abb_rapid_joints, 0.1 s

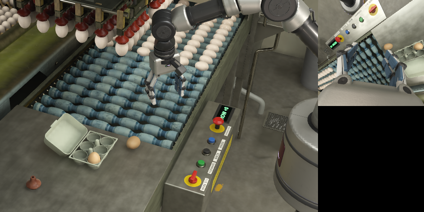R joints -16 41 75 -7 69 66, 561 126 229, -6 -14 -99, 73 67 -14, 83. Torso joints 236. Camera 162 1491 1177, 24 -78 -58, -94 -34 8
MoveAbsJ [-16.4,41.3,75.1,-7.0,69.2,66.4], vmax, fine, tool0;
g_MoveTo 83.5;
Set_torso [236.4];

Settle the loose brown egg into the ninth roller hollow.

MoveAbsJ [-17.0,45.9,70.0,-8.6,69.6,77.8], vmax, fine, tool0;
g_MoveTo 78.5;
